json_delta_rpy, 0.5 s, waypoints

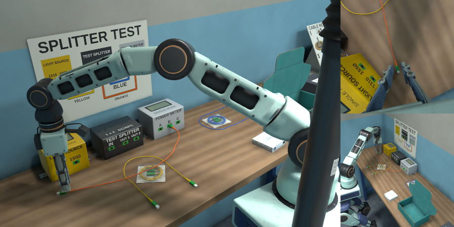R 456 499 45, -1 1 -100, -98 19 1, 28. Base. Camera -343 555 617, 79 -41 -45, -48 -88 -4

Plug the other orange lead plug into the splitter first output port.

{"arm": {"position": {"x": 3.2, "y": 1.6, "z": -24.6}, "rotation": {"roll": 0.0, "pitch": 0.0, "yaw": -0.1}}}
